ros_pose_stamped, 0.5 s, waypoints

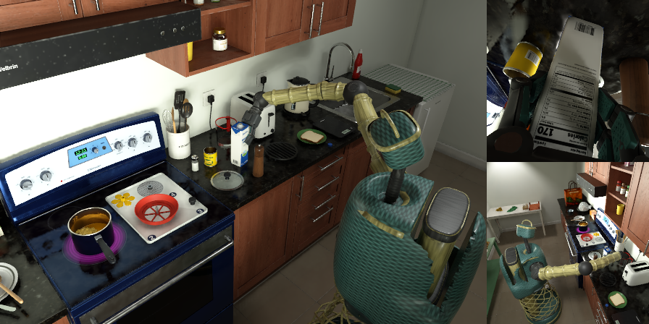R 870 -292 133, 3 73 -68, -100 3 0, 66. Base. Camera -123 1207 1224, 45 -69 -57, -83 -56 2
pose: {position: {x: 0.8697, y: -0.2920, z: 0.1335}, orientation: {x: -0.637, y: 0.659, z: 0.278, w: 0.288}}
gripper: {position: 0.0665}
base: {forward: 0.0000, left: 0.0000, turn_left: 0.000}

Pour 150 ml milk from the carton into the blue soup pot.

pose: {position: {x: 0.8698, y: -0.2917, z: 0.1379}, orientation: {x: -0.638, y: 0.659, z: 0.277, w: 0.287}}
gripper: {position: 0.0638}
base: {forward: -0.0003, left: 0.0000, turn_left: 0.001}
